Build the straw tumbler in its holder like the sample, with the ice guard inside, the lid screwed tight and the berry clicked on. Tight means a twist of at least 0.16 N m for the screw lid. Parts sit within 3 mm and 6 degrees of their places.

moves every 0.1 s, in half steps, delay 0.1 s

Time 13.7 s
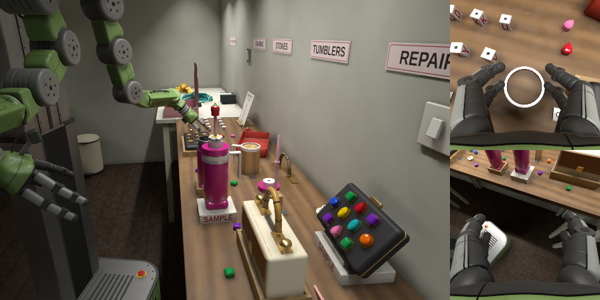C520 R418578400562565544556502417126t518426647i518574647m482574647r482426647e379529449 L473620658562575522533500406066t518541647i518459646m482455647r482543647e398554578

L500460494m500510499r500493500
L502430483500502500500
L502418463m500510499r500492500
L504410446500508500500m500510500r500491500
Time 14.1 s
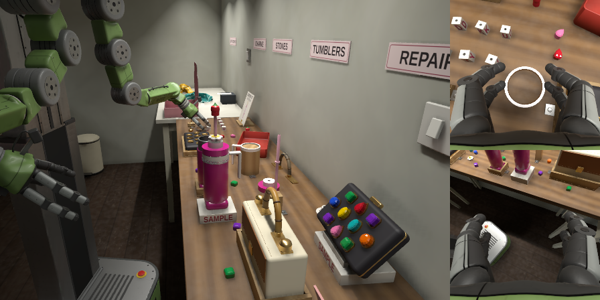C520 R418578401562565544556502417126t518426647i518574647m482574647r482426647e379529449 L473610655562575522533500406066t518541647i518459646m482457646r482544647e397555576

L505408436500514500500r500490500
L505408433500520500500
L506410432499528499500m500510499r500489499
L506412432499534499500m500511499r500488499
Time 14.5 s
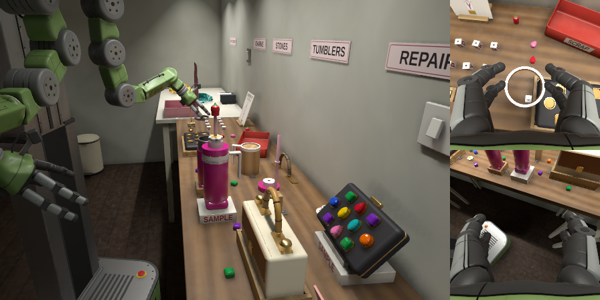C520 R418578400562565544556502417126t518426647i518574647m482574647r482426647e379529449 L474591642564575515523501403066t518541647i518459646m482457647r482544647e394555568

L506410435497540500500
L506410435499542501500r500488499
L506412432500544500500m500512499r500487499e518494525
L507420422499544499500e518496522
